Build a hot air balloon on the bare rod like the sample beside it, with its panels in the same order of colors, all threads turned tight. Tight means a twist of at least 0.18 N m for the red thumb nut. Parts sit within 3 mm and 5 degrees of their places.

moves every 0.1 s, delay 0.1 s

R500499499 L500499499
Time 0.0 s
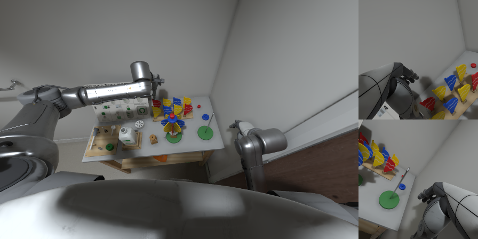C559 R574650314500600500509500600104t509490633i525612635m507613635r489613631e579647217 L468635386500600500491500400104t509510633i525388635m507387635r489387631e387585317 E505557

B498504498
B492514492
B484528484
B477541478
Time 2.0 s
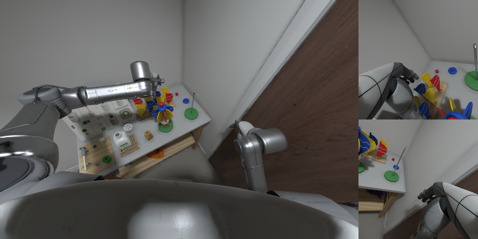C559 R574650314500600500509500600104t509490633i525612635m507613635r489613631e580647220 L468635386500600500491500400104t509510633i525388635m507387635r489387631e385585314 E505557

B485515427
B486514434
B488511444
B490508456
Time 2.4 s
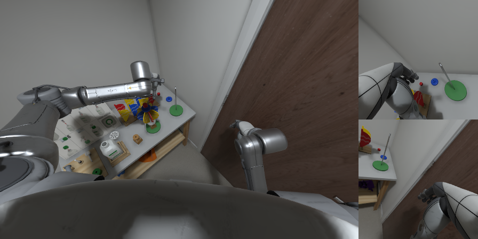C559 R574650314500600500509500600104t509490633i525612635m507613635r489613631e580647219 L468635386500600500491500400104t509510633i525388635m507387635r489387631e386585316 E505557

B494506469
L501499499 B497504483
hold
hold
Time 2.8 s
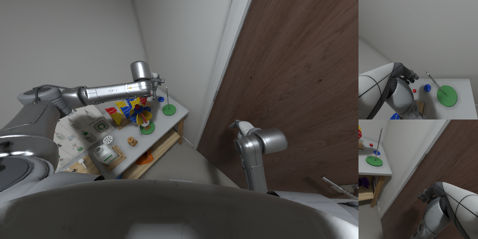C559 R574650314500600500509500600104t509490633i525612635m507613635r489613631e579647217 L468635386500600500491500400104t509510633i525388635m507387635r489387631e387585318 E505557

hold
hold
hold
hold
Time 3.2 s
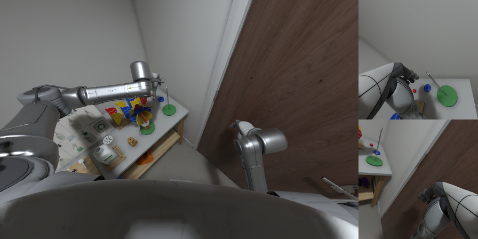C559 R574650314500600500509500600104t509490633i525612635m507613635r489613631e579647217 L468635386500600500491500400104t509510633i525388635m507387635r489387631e387585317 E505557

Lr499511501
Lr499545493
Li501500500r500564468
Lr501555443
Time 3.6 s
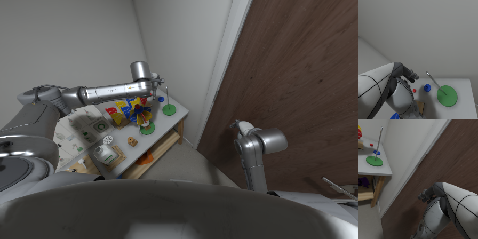C559 R574650314500600500509500600104t509490633i525612635m507613635r489613631e579647217 L468635386500600500491500400104t509510633i525388635m507387635r488403632e387585317 E505557

Lr502526449
hold
hold
L499500498t500498501i500501500r500500497
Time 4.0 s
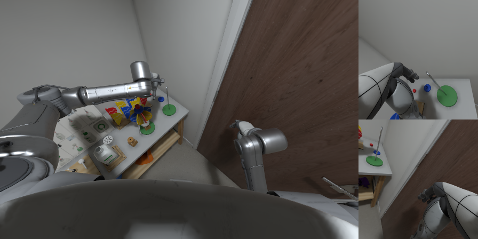C559 R574650314500600500509500600104t509490633i525612635m507613635r489613631e579647217 L468635386500600500491500400104t509510633i526388635m507387635r489457573e387585317 E505557

L491503493500498499500t501494501i500504501m500504500
L481506488500496499500t501491501i500508501m500507500
L470502491500494498500t502490500i500510500m500510500
L463493497500493497500t501493500i500511500m500511500
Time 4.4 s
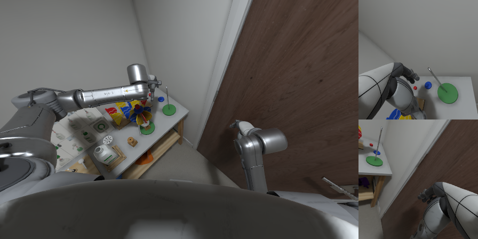C559 R574650314500600500509500600104t509490633i525612635m507613635r489613631e579647217 L463637383501600500494500400094t510504634i526394636m506393635r489457571e384585314 E505557

L459484503500492497500i500509499m500511500
L457481502500490496500t500498499i500509500m500511500e475480482
L453482491501487495500t501494500i500504500m500505500e470479474
L449486475501484494500t501491500i500504500m500505500
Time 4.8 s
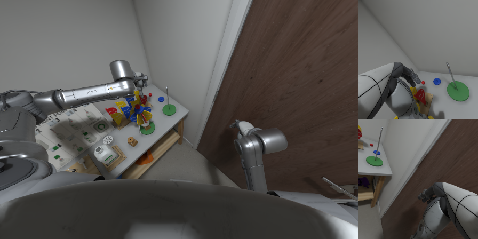C559 R574650314500600500509500600104t509490633i525612635m507613635r489613631e579647217 L446631384507600500507500400075t511497634i526406635m506406635r489457571e374581306 E505557

L448490461501482494500t500492500i500504500m500504500r500499499
L450494453501481494500t500502500i500501500m500501500r500499500
L454501449502481493500t500501500i500501500m501500500
L458507447503480493500t500499500i500501500m500501500r500500501
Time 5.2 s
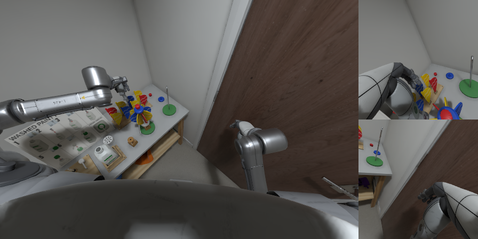C559 R574650314500600500509500600104t509490633i525612635m507613635r489613631e580647217 L426628369515599506532500405066t512492634i526409635m506409635r489456571e359572288 E505557

L464517447503480494500t501483499i499508500m500508499r500500498e480483449
L472527448503480494500t500501500i500499500m499500500r500501500e487494456
L485540453503481494500t500501500i500498500m500498500e494516465
L496549458504481494500e502540472
